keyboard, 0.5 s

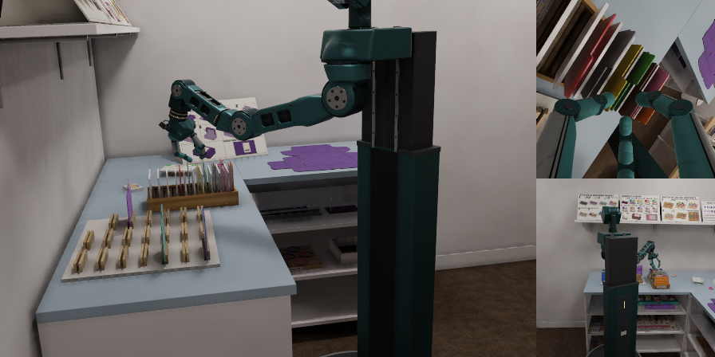R -266 418 1928, 32 87 38, 87 -43 25, 34, tips 0 -26 153, 22 12 153, -22 13 153. Base. Camera 603, -1 26 97, 100 4 0

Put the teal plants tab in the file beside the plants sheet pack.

> a1 s1 x1 B -11 -1 8.7
